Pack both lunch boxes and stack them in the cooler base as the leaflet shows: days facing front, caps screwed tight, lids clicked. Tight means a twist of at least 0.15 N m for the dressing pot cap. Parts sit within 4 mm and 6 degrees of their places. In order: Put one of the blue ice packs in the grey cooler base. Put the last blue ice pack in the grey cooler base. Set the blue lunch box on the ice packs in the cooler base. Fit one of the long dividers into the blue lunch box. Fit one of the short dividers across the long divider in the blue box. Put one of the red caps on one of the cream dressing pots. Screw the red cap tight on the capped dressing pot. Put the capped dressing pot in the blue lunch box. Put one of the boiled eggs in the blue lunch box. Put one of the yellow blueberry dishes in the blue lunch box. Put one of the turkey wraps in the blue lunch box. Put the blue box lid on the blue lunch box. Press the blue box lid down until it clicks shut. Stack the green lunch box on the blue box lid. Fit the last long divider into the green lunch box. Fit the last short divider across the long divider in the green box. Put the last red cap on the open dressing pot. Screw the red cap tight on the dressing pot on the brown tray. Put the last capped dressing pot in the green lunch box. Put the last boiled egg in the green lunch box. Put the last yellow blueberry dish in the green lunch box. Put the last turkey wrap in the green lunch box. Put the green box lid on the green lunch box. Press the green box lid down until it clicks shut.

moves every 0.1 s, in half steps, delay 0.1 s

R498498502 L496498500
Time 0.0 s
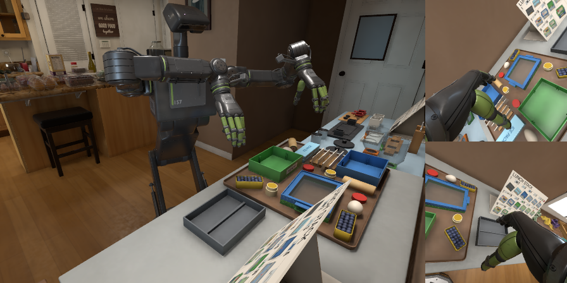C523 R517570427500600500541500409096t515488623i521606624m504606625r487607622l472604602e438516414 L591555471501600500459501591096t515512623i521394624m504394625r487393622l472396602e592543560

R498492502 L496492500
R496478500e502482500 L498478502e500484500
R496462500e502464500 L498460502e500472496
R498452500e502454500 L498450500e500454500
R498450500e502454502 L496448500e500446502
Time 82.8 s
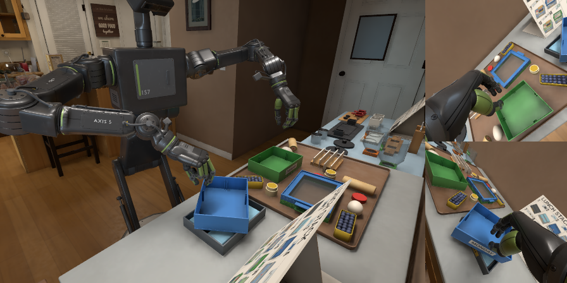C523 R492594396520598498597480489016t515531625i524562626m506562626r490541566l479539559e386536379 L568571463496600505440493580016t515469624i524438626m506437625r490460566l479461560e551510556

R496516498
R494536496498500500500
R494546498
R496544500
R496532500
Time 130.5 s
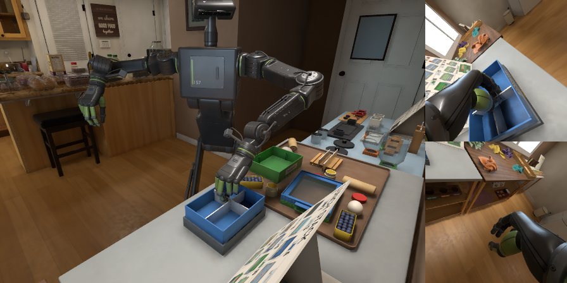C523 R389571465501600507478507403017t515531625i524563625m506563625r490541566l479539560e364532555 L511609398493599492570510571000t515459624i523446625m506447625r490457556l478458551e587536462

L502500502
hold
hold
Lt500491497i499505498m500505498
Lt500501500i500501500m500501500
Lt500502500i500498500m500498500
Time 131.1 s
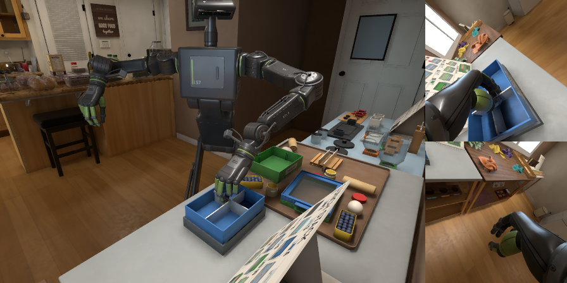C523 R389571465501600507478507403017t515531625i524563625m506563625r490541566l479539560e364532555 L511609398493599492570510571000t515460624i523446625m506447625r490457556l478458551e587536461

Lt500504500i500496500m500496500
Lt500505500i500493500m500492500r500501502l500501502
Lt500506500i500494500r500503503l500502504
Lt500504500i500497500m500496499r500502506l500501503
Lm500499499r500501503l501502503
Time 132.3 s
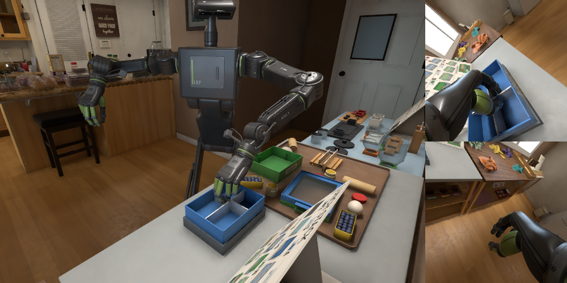C523 R389571465501600507478507403017t515531625i524563625m506563625r490541566l479539560e364532555 L511609398493599492570510571014t515467624i523439625m506438626r490460564l478462558e587536462

L500446500r500500502l500499501
L500440500
L500448502e508472502
L502466502
L502484502
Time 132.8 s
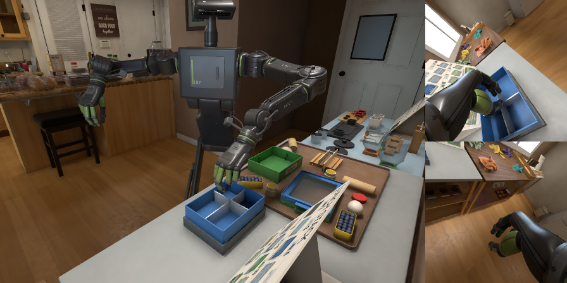C523 R389571465501600507478507403017t515531625i524563625m506563625r490541566l479539560e364532555 L511597398493599492570511571014t515467624i523439625m506438626r490460566l478461559e589530462

hold
hold
B500500501
B499504509
B498510525
B497516542
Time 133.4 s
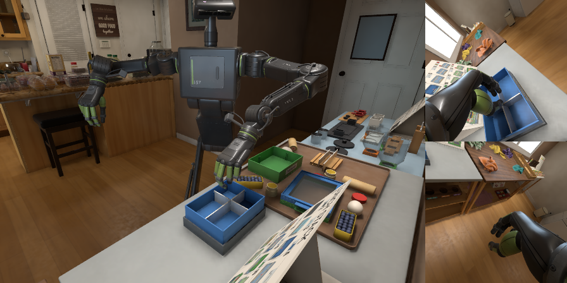C523 R390571464501600507479507403017t515531625i524563625m506563625r490541566l479539560e365532554 L512595398493599492569510571014t515467624i523439625m506438626r490460566l478461559e591529463

B497522555
B496525562
B495526565
B495524562
B496521553
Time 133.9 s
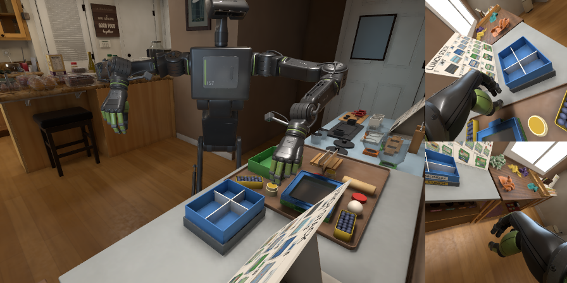C523 R424571443499600507499507400017t515531625i524563625m506563625r490541566l479539560e379532526 L557596404495599491553510584014t515467624i523439625m506438626r490460566l478461559e620529484

B497516540
B498509524
hold
L494496500500502498500
hold
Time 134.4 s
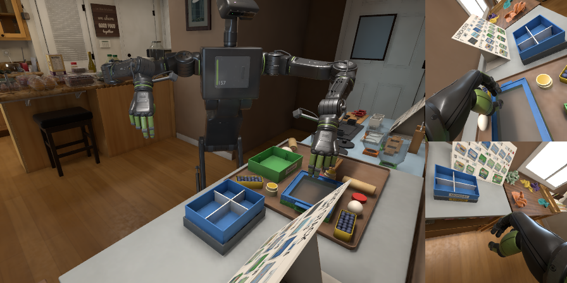C523 R446571435498600507512507401017t515531625i524563625m506563625r490541566l479539560e391532511 L583595413496599490542511590014t515467624i523439625m506438626r490460566l478461559e635529500

hold
hold
L530494505500494500500t500505501i500496501m500496500
L554492506502490500500t500517501i500484501m500484500
L578496506504484498500t500524501i500480501m500478500
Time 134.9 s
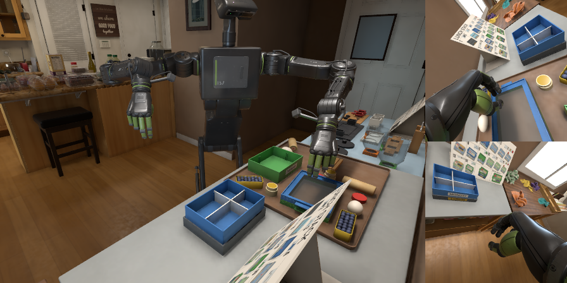C523 R445571434499600507512507401017t515531625i524563625m506563625r490541566l479539560e391532511 L584595413497599490541510590016t515468624i523438625m506438626r490460566l478461559e635529501

L596506507506480498500t500519500i500481500m500482500
L602518507506480498500
L602528507506480498500e513504520
L600538505506480498500e508508512
L594544505504480500500e506518512
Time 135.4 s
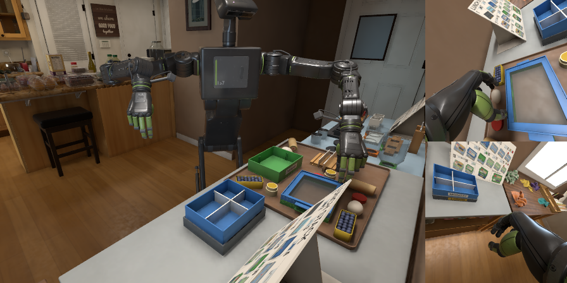C523 R445571435498600507512507401017t515531625i524563625m506563625r490541566l479539560e391532511 L609598414499600495525505597062t515492625i523415626m506415626r490460566l478461559e641529508

L576546506504484500500e502522508
L560536506502488498500e498518498
L540526505502492498500e496510496
L524516503500494500500
hold
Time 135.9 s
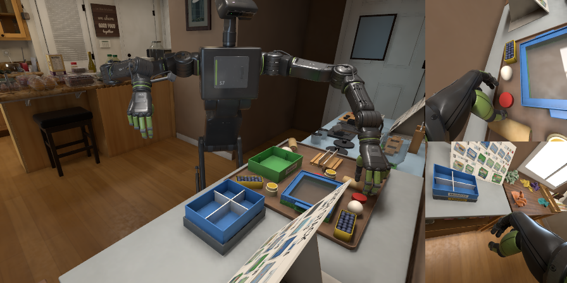C523 R445571434498600507512507401017t515531625i524563625m506563625r490541566l479539560e391532511 L629609415500600499512501599063t515492625i523414626m506415626r490460566l478461559e641534509

L502500502
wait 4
L498498502
hold
hold
hold
L494514500502498500500t501499500m500501500
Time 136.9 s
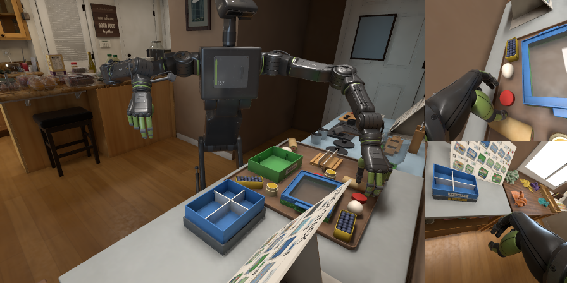C523 R445571434498600507512507401017t515531625i524563625m506563625r490541566l479539560e391532511 L630610415500600499511501599063t515492625i523414626m506415626r490460566l478461559e641534509

L488530498t501492500i500503500m500505499r500500498l501500499
L490538498t500498500i500500499m500502500r499500500l501500500
L496536500t500490499i500505499m500506499r500500498l501500499
L498528502t500502500i500501500m500499500r500500501l500500501
L500514502
